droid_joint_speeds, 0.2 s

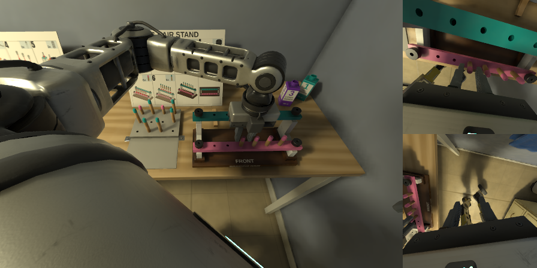R joints 95 59 -82 130 -80 98 100, 326 -203 232, 0 0 -100, -47 -88 0, 42. L joints 79 36 -87 111 80 -90 114, 392 106 123, 0 0 -100, 62 -78 0, 27. Torso joints 467. Base. Head 37 53. Camera 100 45 492, 48 37 -79, 60 -80 0

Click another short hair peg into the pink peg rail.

[0.01, -0.01, 0.00, -0.01, 0.01, 0.01, 0.01, 0.62, 0.33, 0.26, 0.24, 0.16, 0.43, -0.29, -0.12, 0.76, -0.004, 0.000, 0.000, 0.00, 0.00, 0.00]
